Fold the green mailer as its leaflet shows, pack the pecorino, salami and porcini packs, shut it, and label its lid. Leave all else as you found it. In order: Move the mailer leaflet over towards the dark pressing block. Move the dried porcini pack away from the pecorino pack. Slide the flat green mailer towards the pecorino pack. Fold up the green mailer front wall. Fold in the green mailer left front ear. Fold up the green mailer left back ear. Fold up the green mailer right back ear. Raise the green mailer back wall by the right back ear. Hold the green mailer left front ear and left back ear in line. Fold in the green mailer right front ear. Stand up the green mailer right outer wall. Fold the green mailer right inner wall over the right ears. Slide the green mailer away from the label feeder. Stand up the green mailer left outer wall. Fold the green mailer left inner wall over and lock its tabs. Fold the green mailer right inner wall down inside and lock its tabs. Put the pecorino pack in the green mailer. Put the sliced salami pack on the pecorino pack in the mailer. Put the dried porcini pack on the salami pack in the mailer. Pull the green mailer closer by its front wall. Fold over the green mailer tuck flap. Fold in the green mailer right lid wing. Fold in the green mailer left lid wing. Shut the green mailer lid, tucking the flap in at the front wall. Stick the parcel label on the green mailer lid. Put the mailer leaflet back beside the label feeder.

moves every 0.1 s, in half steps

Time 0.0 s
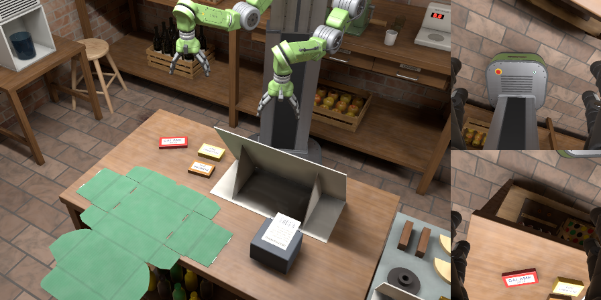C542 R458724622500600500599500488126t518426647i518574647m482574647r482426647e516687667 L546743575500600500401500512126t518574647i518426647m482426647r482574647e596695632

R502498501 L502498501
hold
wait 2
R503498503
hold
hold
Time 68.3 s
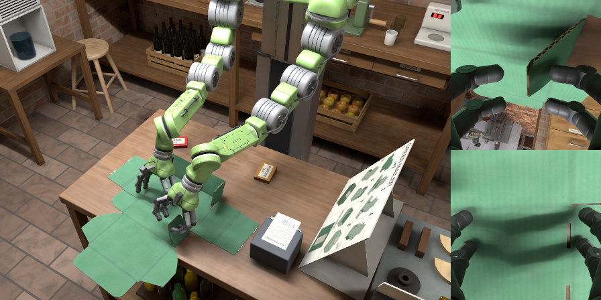C542 R437759484479593470418500558106t518439647i518561647m482563647r482437647e476703576 L455753448454584471577521439040t519528631i518472630m482472630r482528630e532708525

R487444512499496502500t500505500i500489500m500487500r500512500 L591486531501510475500
R471462525502488505500t500504500i500489500m500489500r500511500 L576494559503500475500
R459474529507460516500t500504500i500489500m500489500r500512500 L543496549502496484500
R454476525513432527500t500506500i500489497m500488497r500512498
R452478518517418532500t500507500i500489493m500488494r500512495
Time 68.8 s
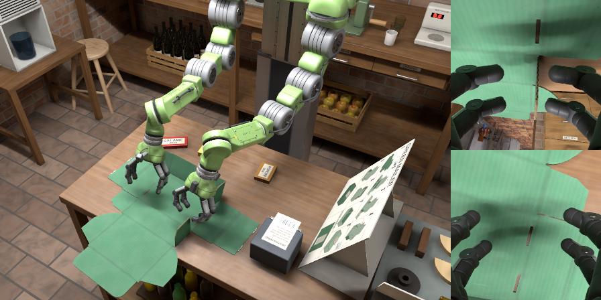C542 R428750489477592468404485525081t518447647i518544646m482545646r482455646e474701579 L468752456466590472578511439040t519528631i518472630m482472630r482528630e538715531

R453480512519416535500t500509500i500488488m500488489r500512489 L496504505501500498500
R452482507519416535500t500509498i500488486m500488486r500513485 L481512533502496490500
R452482507519416535500t500509495i500490490m500489490r500511489 L462522565501494481500
R449482504521418536500t500509491i500497495m500496494r500503494 L457532567501494481500
R449488500520418538500t500510488i500497498m500497498r500503498 L467540554499496485500
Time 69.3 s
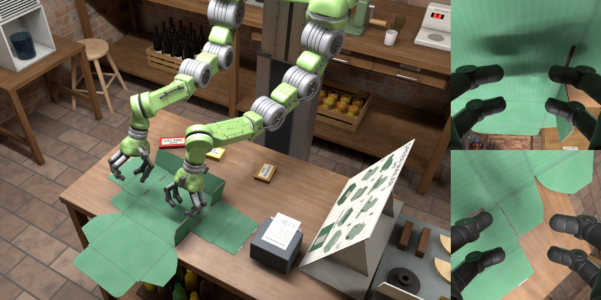C542 R415745490473590465425458450053t518461640i518530631m482530631r482470631e468702580 L461758467477593472581502442040t519528631i518472630m482472630r482528630e532714536

R449492493522418538500t500512488 L482540530499498491500
R451498488522418538500t500509496i500496499m500496499r500504499 L495542513501498496500
R453500484524418539500t500506503i500486495m500486495r500514495 L504540506
R457508483524418539500t500495503i500500501m500499500r500501500 L506538507
R460516482524420539500t500499496i500503501r500498501 L506528507i500500501
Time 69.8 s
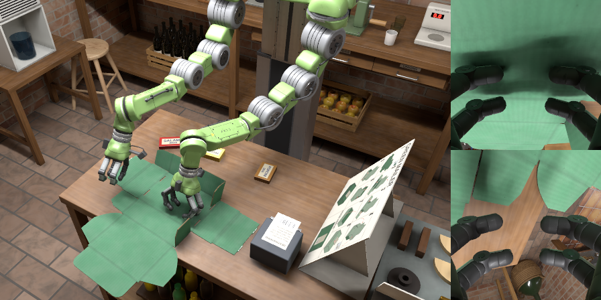C542 R402746486470587462497459409037t518469636i518523629m482522629r482478629e461700576 L459766470480594472582500443040t519528629i518472629m482472630r482528630e530715538

R464530482523420541500t500500494
R473542485525420542500t500503496m500504501 Lt499500502
R485546490524426539500i500495498m500495498r500505498 Li500500503
R495530496516454525500t500501500i500501500m500501500r500499500
Rt500501500i500501500 Lt500500503i500499504
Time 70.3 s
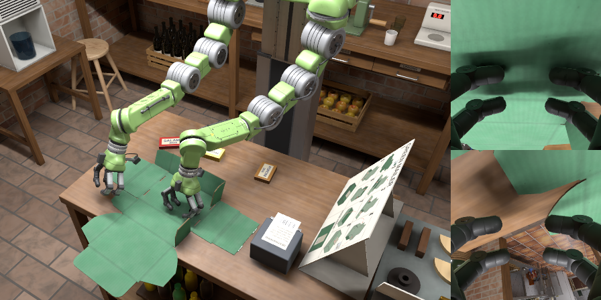C542 R396755483467585459557484420038t518471631i518526630m482525630r482475630e458702573 L459766470480594472582500443039t518528629i518473629m482472630r482528630e530715537

hold
Li500498504
Lt500500503i500498504
Lt500500504i500498505
hold
Li500497505
R501500498
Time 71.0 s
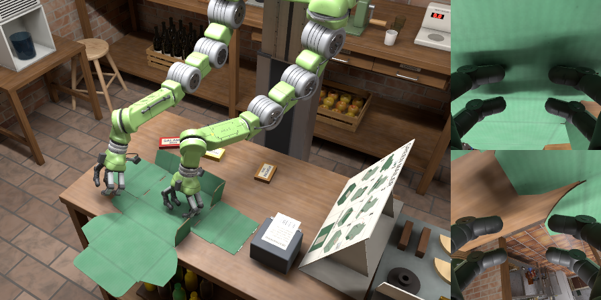C542 R396755483467585459557484419040t518472631i518528630m482528630r482472630e458702574 L459765470480594472582500443039t518528631i518473630m482472630r482528630e530715537

hold
R501502498 Lt501501503i500496504
hold
hold
hold
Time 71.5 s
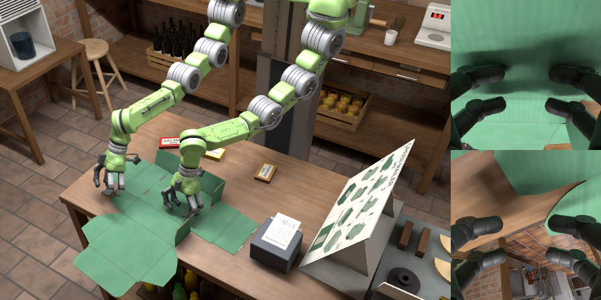C542 R396755483467585459557484419040t518472631i518528630m482528630r482472630e458702573 L459765470480594472582500442039t519528631i518473630m482472630r482528630e530714537

R504528500 Li500495504
R510552497
R510552497
R508530495 Lt500502503
R508516495
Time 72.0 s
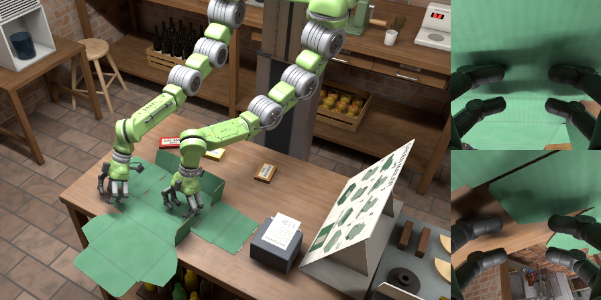C542 R398764482467585459557484419040t518472630i518528630m482528630r482472630e459705573 L459765470480594472582500442039t519527631i518473630m482472630r482528630e530714537

R509508493
R512508492 Li500494504
R514508491499500497500
R511506494492500488500 Lt500502503i500494505
R507502498485500479500
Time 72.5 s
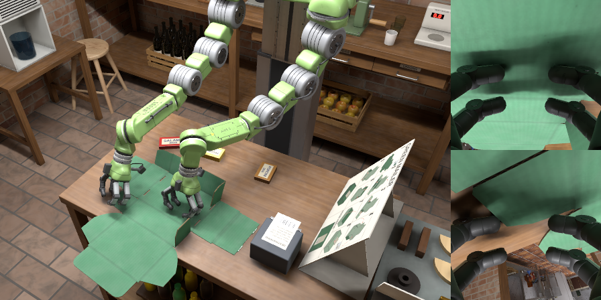C542 R400764480469585457556480420042t518470631i518528630m482528630r482472630e459704572 L459765470480594472582500442039t519527631i518473630m482472630r482528630e530714537

R504500501480500473500 L505530504500500500500i500493505
R502498501481502471500t500504500 Lt499502503
R502494501481502471500
R504490501480500473500t500506499 Li500492505
R505486498481500476500 Lt500503503
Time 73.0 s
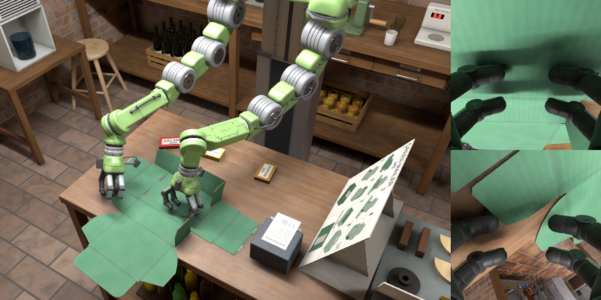C542 R400761481490581442548453426044t518468632i518528630m482528630r482472630e453704577 L459765470480594472582500443038t518528631i518473630m482472630r482528630e530715537

R508480495483500478500t501508497
R515470489488498487500t501509497 Li500491505
R525462484496494499500t501510496
R542460475500486511500 Li500490505
R555464470502476518500t500508498 Li500489505
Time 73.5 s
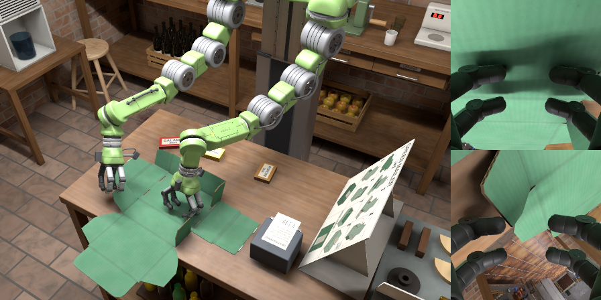C542 R403752478496578437551448432037t519475628i518528630m482528630r482472630e453703578 L459765470480594472582500442039t518528631i518474630m482472630r482528630e530715537

R562476466502472522500
R563486464503472525500t500500502 Li500489505
R565500465503472525500t500497503 Li500489505
R563510464502474522500t500494505 Lt501503503
R555526468504484517500t500493505 Li500489505
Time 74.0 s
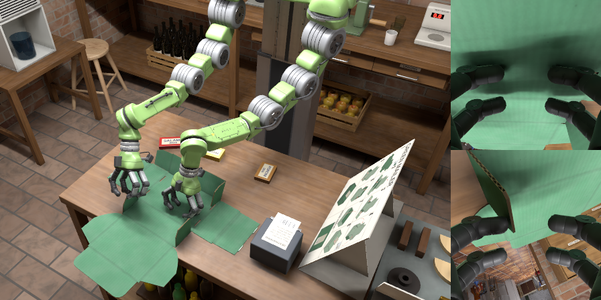C542 R420748469495579438578465448036t519476630i518528630m482528630r482472630e461704574 L459766470480594472582501442039t518527630i518472630m482472630r482528630e530715537

R545532468505496510500t500494503
R538542474504502506500t500496502 Lt500504503
R533542476501504503500t500497501 Li500489505
R524544481500502500500
R518544488499500497500
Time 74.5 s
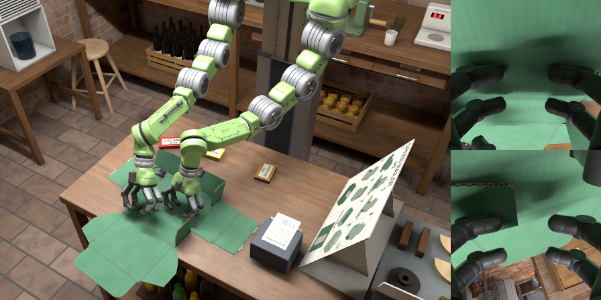C542 R429759463491580441579469447041t519471632i518528630m482528630r482472630e467706570 L459766470480594472582501442039t519527630i518472630m482472630r482528630e530715537

R508528495
hold
Lt500505502
hold
R499506502500500500500t499500500 Lt500505503i500488506
R481482510504502506500
R456458519511504517500t500500501
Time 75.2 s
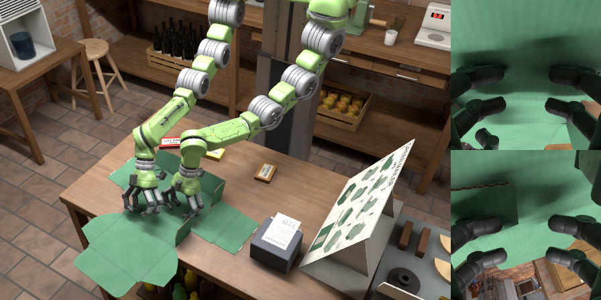C542 R429760463491580441579470447041t518471631i518528630m482528630r482472630e467706570 L459766470480594472582501442039t518528630i518473630m482472630r482528630e530715537

R422462524516508530500
R404488525518512537500t501501500
R426502521516512530500
R462500515512510520500 Li500487507
R486498508507506509500
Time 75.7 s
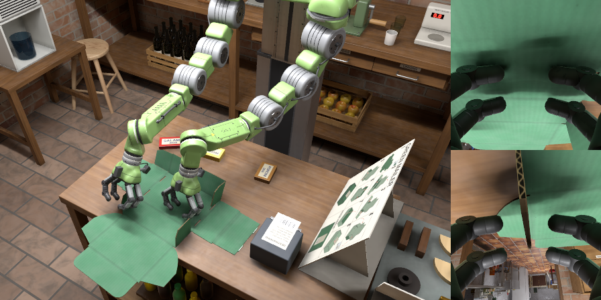C542 R409754469465582454578498438040t519472631i518528630m482528630r482472630e464701567 L459766470480594472582501442039t518528630i518473630m482472630r482528630e530715537

hold
Li500486507
hold
Lt500505503
Rt500503499i500498500m500498500r500503500
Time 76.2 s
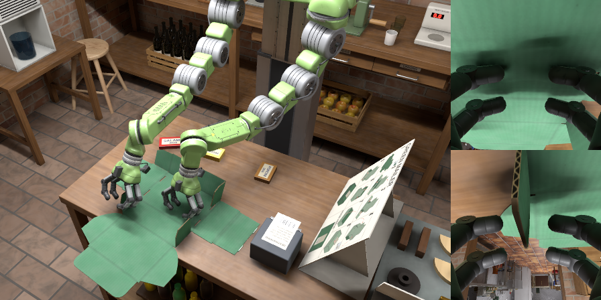C542 R409755469464582456578500437040t519472631i518528630m482528630r482472630e464700567 L459766470479594472582501442039t518528630i518473630m482472630r482528630e530715537

Rt500505499i500495500m500495500r500505500
Li500485507
Rt500503500i500495500m500495500r500505500
Rt500502500i500495500m500495500r500505500
Rm500495500r500505500
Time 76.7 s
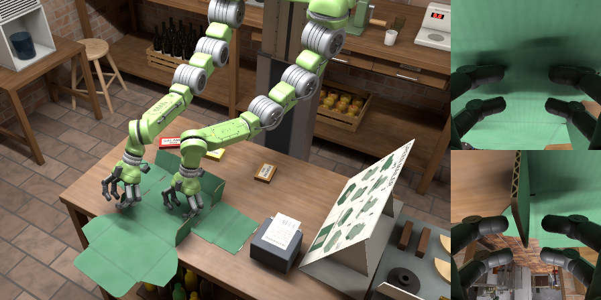C542 R409755469464582456577500437028t519477630i518521630m482521630r482479630e464700567 L459766470479594473582501442039t518528630i518473630m482472630r482528630e530715537

Rt500502500i500496500m500495500r500505500
Rt500503500i500496500m500495500r500505500 Li500484507
Rt500504500i500496500m500495500r500505500
Rt500504500i500496500m500495500r500505500
Rt500504500i500496500m500495500r500505500 Li500484508
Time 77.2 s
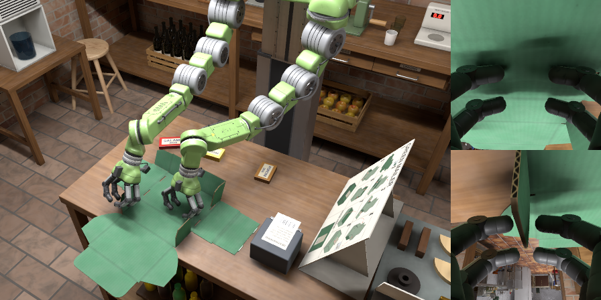C542 R409755469464582456577500437018t519482630i518516630m482514630r482486630e464700567 L459766470479594473582501442039t518528630i518473630m482472630r482528630e530715537

Rt500504500i500496500m500495500r500505500 Lt500506504
Rt500504500i500496500m500495500r500505500 Li500483508
Rt500504500i500496500m500495500r500505500
Rt500504500i500496500m500495500r500505500
Rt500504500i500496500m500495500r500505500 Lt500505503
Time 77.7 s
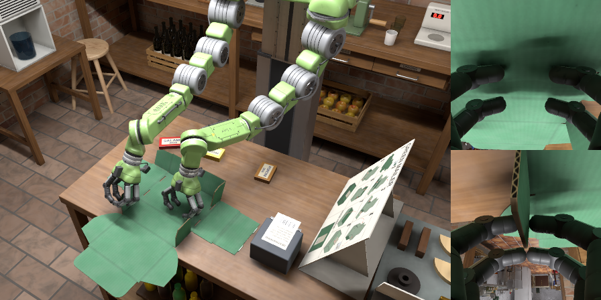C542 R409754469464582456577500437006t519488631i518510630m482507630r482493631e464700567 L459765470479594473582501442040t518528630i518472631m482472630r482528630e530715537

Rt500504500i500496500
Rt500505500i500496500 Li500482507
R502500501t500505500i500495500
R510490508t500502498i500496498m500495497r500506497
R519478518t500508493i500486490m500484489r500516489
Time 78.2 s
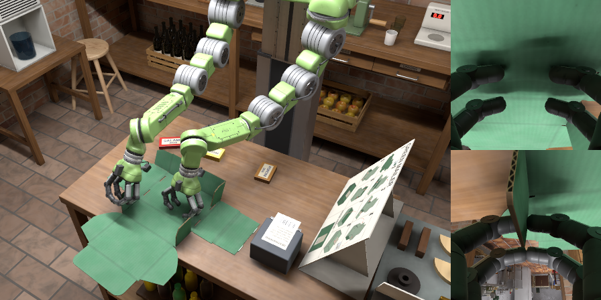C542 R410753470464582455577500437000t519492631i518507631m482506631r482494631e465701567 L459765470479594473582501442040t518528630i518472630m482472630r482528630e530715537

R525472529t500514488i500477481m500476481r500524481
R528472539t500516487i500476479m500474478r500526478
R531478546t499517487i500475480m500473478r500527478 Li500482507
R536482550500502500500t499518486
R539494549
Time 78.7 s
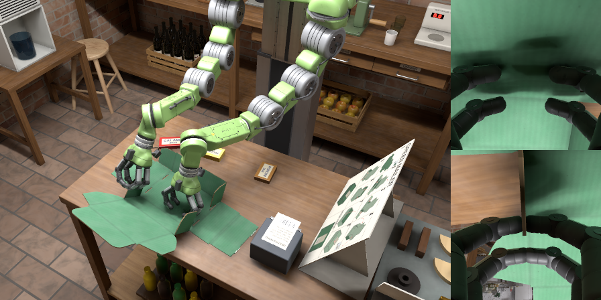C542 R418747482463581455577500436000t518492631i518506630m482505630r482495630e471711578 L459765470479594473581501442043t518528630i518469630m482472630r482528630e530715537

R539506549 Li500485507
R536522546 Li500486507
R530534539 Li500487507
R520542525 Lt500504502
R512544513 Li500488507
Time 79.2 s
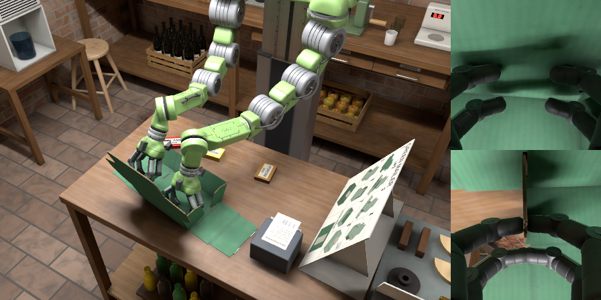C542 R425749492463581454577499436000t517493629i518507630m482505630r482495630e477718588 L459765470479594473582501442044t518529631i518469631m482472630r482528630e530714537

R505540504
Lt500503502i500489507
Lt500501501i500492504m500501500r500499500
Lt500496499i500504500m500506498r500494498
R498530495 Lt500492497i500510497m500511496r500489496
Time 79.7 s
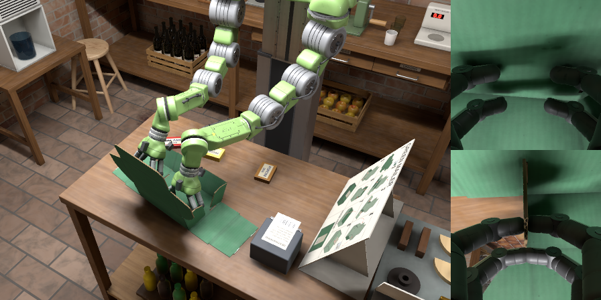C542 R426750493463581455577499436000t517493629i518507630m482505630r482495630e477719589 L459766470479594473582502442043t518528630i518469630m482475630r482525630e530715537

R500530500504504500500 L504530501t500491497i500513495m500512495r500488495
R503530503504508500500 Lt500494499i500510498m500506498r500494498
R505532504502510501500 Lt500499502i500503501m500499501r500501501
R502532505502508501500t501516489i500474479 Lt500502504i500498503m500494503r500505503
Lt500504504m500494503r500506503
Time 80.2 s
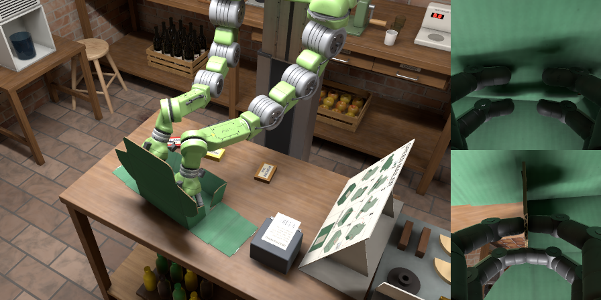C542 R427751494460581457572499431000t518493628i518508630m482505630r482495630e479720589 L460766470480594472582500442026t518521627i518479627m482481628r482519628e530715537

R497526501504502500500 Li500496503m500495502r500505502
Lt500505503m500496501r500504501
Li500494504r500503501
L503516503m500497501r500503501
L503492503t500505504
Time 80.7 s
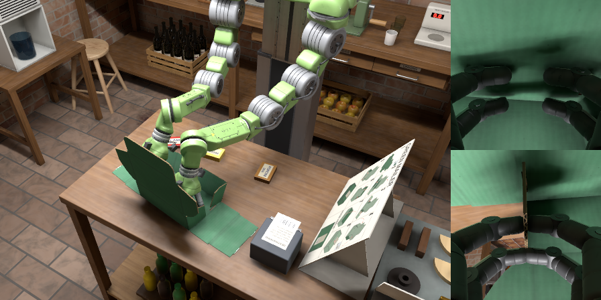C542 R427751494460581458572500430000t518493629i518507630m482505630r482495630e479720589 L460766470480594472582500442028t518523628i518479627m482475630r482525630e530715537

R496526500503500499500 L505462504
L514424508503504497500i500496502m500499500r500501500
L526400516509510493500t500501500i500497500m500498500r500502500
L537394516512512492500t500501500i500498500
L547404507514510491500
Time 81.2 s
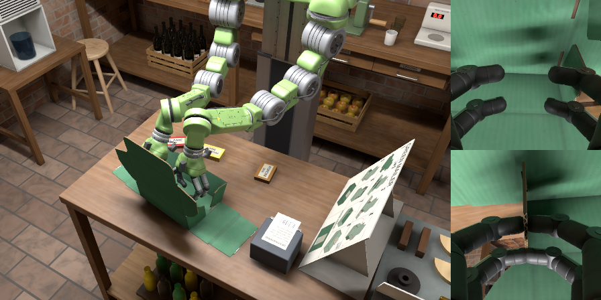C542 R427751494460581458572499431000t518493629i518507630m482505630r482495630e479720589 L466745474483596479578500437039t518528630i518472630m482472631r482528630e531709537

L567438483516506487500
L579480462519504484500
L561538464513502488500
L531580480507500494500
L511594494
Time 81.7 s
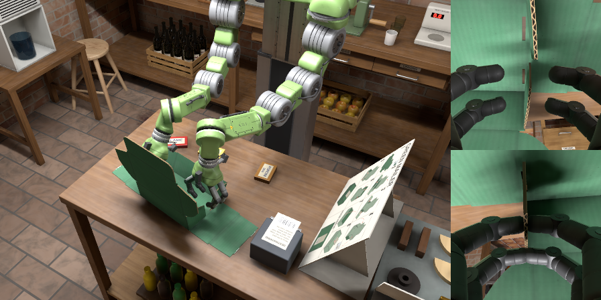C542 R427751494460581458572499431000t518493629i518507630m482505630r482495630e479720589 L480750468491599490576501436040t518528630i518472630m482472631r482528630e535705530

L503576499
L499544502
hold
hold
hold
Lt500494500i500505500m500505500r500495500
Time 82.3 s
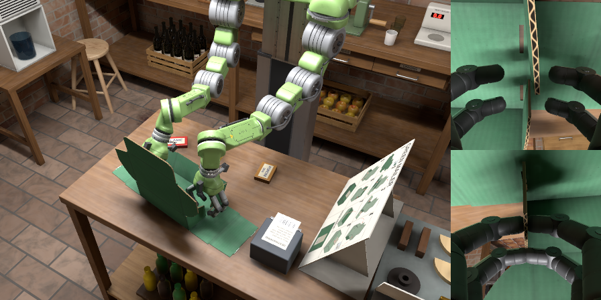C542 R427751494460581458572499431000t518493629i518507630m482505630r482495630e479720589 L481758468491599490577500436040t518528630i518472630m482472631r482528630e536710531

hold
Li500505500m500505500r500495500
Li500505500m500505500r500495500
Lt500499500i500505500m500505500r500495500
Lt500499500i500505500m500505500r500495500
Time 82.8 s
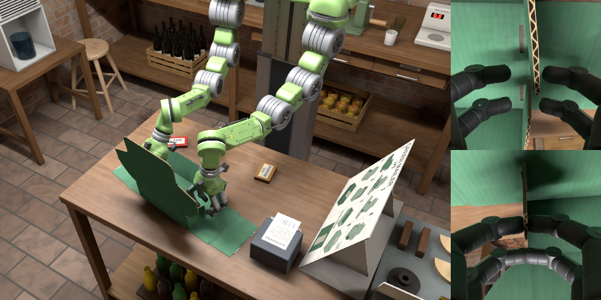C542 R427751494460581458572499431000t518493629i518507630m482505630r482495630e479720589 L481758468491599490577500436026t518522630i518479630m482479631r482521630e536710531

Lt500498500i500505500m500505500r500495500
Lt500497500i500505500m500505500r500495500
Lt500496500i500505500m500505500r500495500
Lt500496500i500505500m500505500r500495500
Lt500496500i500505500m500505500r500495500
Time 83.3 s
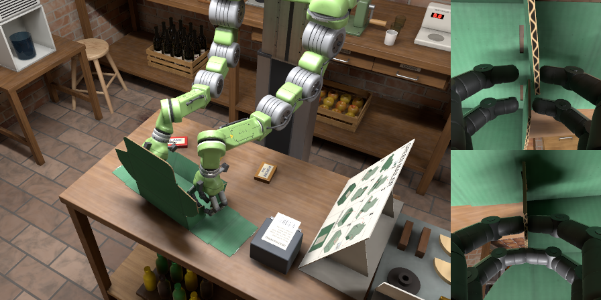C542 R427751494460581458572499431000t518493629i518507630m482505630r482495630e479720589 L481758468491599490577500436015t518518631i518486630m482486631r482514630e536710531

Lt500496500i500505500m500505500r500495500
Lt500496500i500505500m500505500r500495500
Lt500496500i500505500m500505500r500495500
Lt500495500i500505500m500505500r500495500
Lt500495500i500504500m500501500r500499500
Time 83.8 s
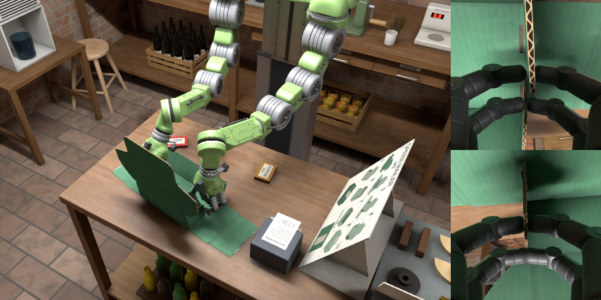C542 R427751494460581458572499431000t518493629i518507630m482505630r482495630e479720589 L481758468491599490577500436002t518512631i518493631m482492631r482508631e536710531

Lt500495500
L498502499t500499498i500503497m500505497r500495497
Lt500496496i500509494m500511494r500489494
Lt500493494i500514490m500515490r500485490
L496506499493500506500
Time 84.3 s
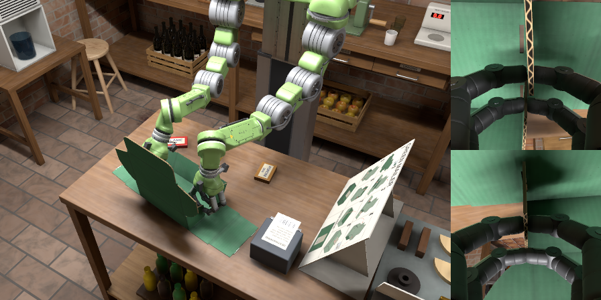C542 R427751494460581458572499431000t518493629i518507630m482505630r482495630e479720589 L481758468491599490577500436000t518510630i518495630m482493631r482507630e536710531

L495514496482500514500
L496522494474500522500
L496528494471500525500t500492495i500512493
L496532494475500520500r500486492
L496532494485500511500
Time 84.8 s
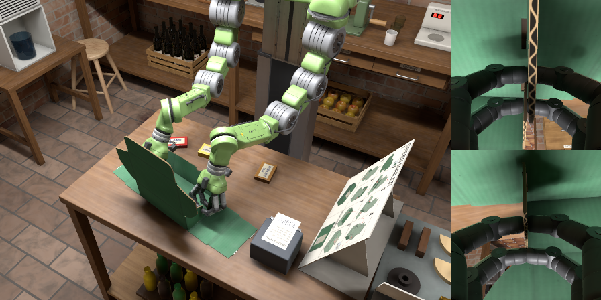C542 R427751494460581458572499431000t518493629i518507630m482505630r482495630e479720589 L479760466474591469576500435000t518510630i518495629m482492629r482507629e544724541

L496534494494500504500
L497538497
L499540497501498498500
L499542497
L501540498
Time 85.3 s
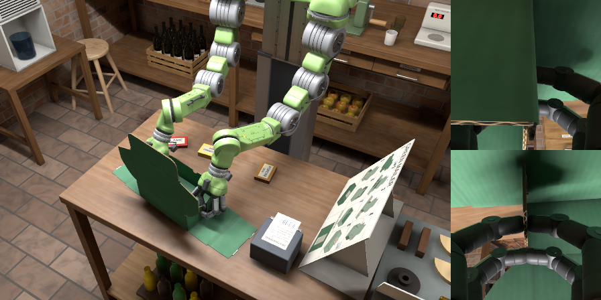C542 R427752494460581457572499431000t518494630i518507631m482505629r482495630e479720590 L478763466471589465577500436000t518510630i518495629m482492628r482507629e546727543

hold
L502522501
L502516501
L502512501
hold
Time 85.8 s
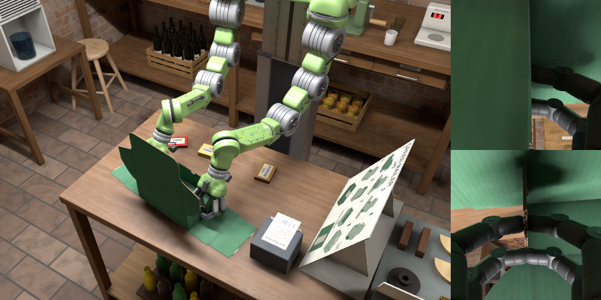C542 R427752494459581457572500431000t519494630i518507631m482505629r482495630e479721590 L478764465471589465577500436000t518510630i518495629m482492629r482507629e546727543

hold
R496512499t500513491i500479484m500479486r500521486 L502522501
R496504499t500505497i500492495m500492496r500508496 L502530501
Rt500499500i500501500m500499500r500501500 L502530501
R494500498503500497500t500498500m500501500r500499500
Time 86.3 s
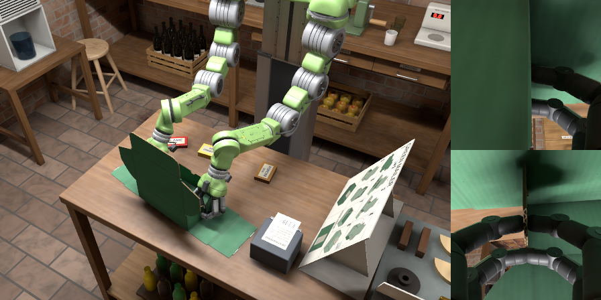C542 R427752494460582458572500431000t519492631i518508632m482506630r482495630e479720589 L478764465471589465577500436000t518510630i518495629m482492629r482507629e546727543

R496480499509500493500t500498499i500502500m500501500r500498500
R497460501513502483500t500498499i500502499m500501499r500498499 L504530501
R504454517512508468500t500494499i500506499m500505499r500494499
R512462535510516457500t500489501i500510499m500511500r500488500
R516466543508522452500t500485502i500514500m500516501r500483501
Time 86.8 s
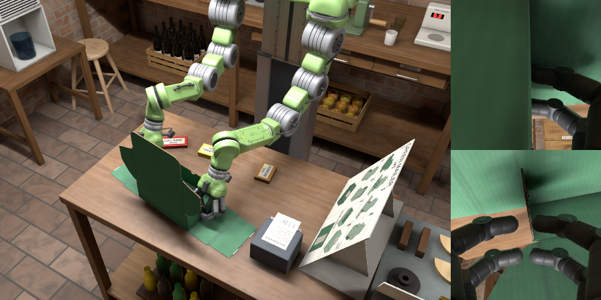C542 R429742499479592468565489425016t519484630i518515631m482513630r482486630e474710585 L478764465471589465577500436000t518510630i518495629m482492629r482507629e546727543

R516472547505528448500t500485502i500515500m500517501r500483501
R520484555495546447500t500491501
R527498564489566446500
R532506568487576446500t500499500e514520574
R532510566484578447500t500500499e523532580
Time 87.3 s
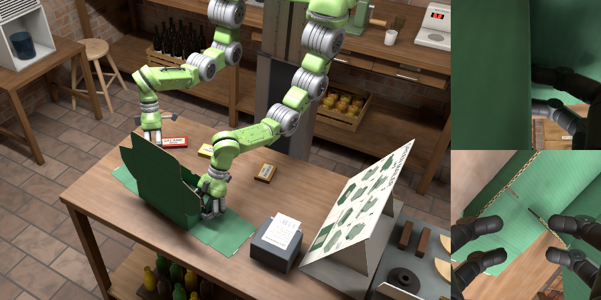C542 R436740515506592462508462408040t519472632i518528631m482528631r482472631e472706597 L478764465471589465577500436000t518510630i518495629m482492629r482507629e546727543

R528530556488566454500e526544572 Le500504500
R522554543490550464500e526548559 Le502502501
R512574524495528479500
R500576504500506494500
R477552481504480506500
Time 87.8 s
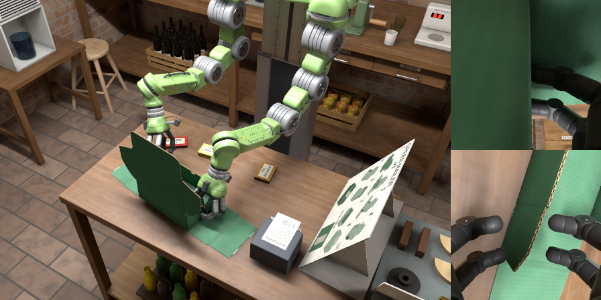C542 R439755523513588455474459412040t519472631i518528631m482528630r482472631e478717610 L478764465471589465577500436000t518510630i518495629m482492629r482507629e546727543

R459520463505458515500
R459502439504442523500
R476500424503432527500
R498498422500426528500
R519496428496426528500
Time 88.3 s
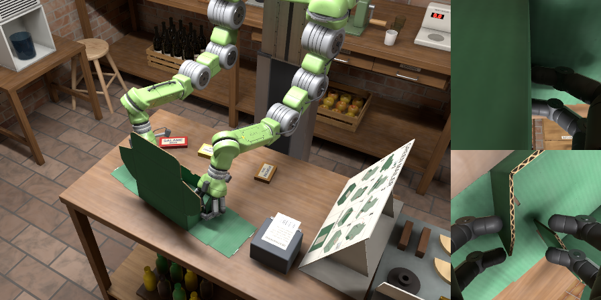C542 R433756506518592466535462415041t519471631i518528631m482527630r482471631e466711591 L478764465471589465577500436000t518510630i518495629m482492629r482507629e546727543

R536498439493432523500 L504528501
R547498451493438519500
R556498466492442516500
R562500477493448512500t500503499
R559500486503470503500
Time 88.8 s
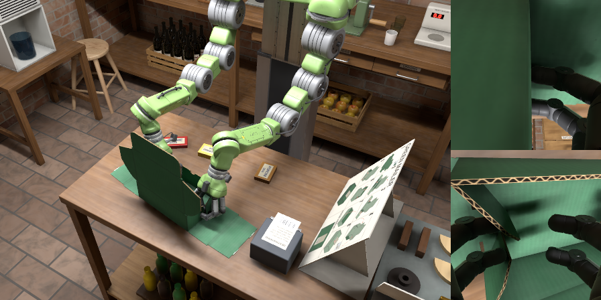C542 R447755497521593471578466448041t519471631i518528631m482528630r482472631e469709582 L478764465471589465577500436000t518510630i518495629m482492629r482507629e546727543

R552502494512494496500
R548502503516506493500
R542502512516508493500
R526502510510506495500
R506500502503502499500
